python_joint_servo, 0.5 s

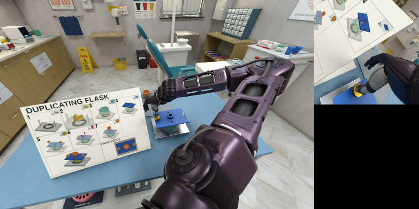R joints 49 114 -64 133 64 -43 50, 336 -395 124, 0 0 -100, 98 -18 0, 55, tips 13 6 105, 20 73 106, 5 73 105, -8 33 55, -18 33 49. Torso joints 621. Base. Head -57 41. Camera 94 -73 530, 41 -63 -66, -84 -54 0
arm.servo_j([0.857, 1.988, -1.116, 2.322, 1.118, -0.742, 0.866])
arm.gripper.move(0.055)
arm.move_thumb(0.013, 0.006, 0.105)
arm.move_index(0.020, 0.073, 0.106)
arm.move_middle(0.005, 0.073, 0.105)
arm.move_ring(-0.008, 0.033, 0.055)
arm.move_little(-0.018, 0.033, 0.049)
torso.move(0.621)
base.move(0.000, 0.000, 0.000)
head.move(-0.999, 0.720)

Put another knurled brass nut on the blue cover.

arm.servo_j([0.794, 1.834, -1.006, 1.957, 1.683, -0.686, -0.023])
arm.move_ring(-0.008, 0.033, 0.056)
arm.move_little(-0.018, 0.033, 0.050)
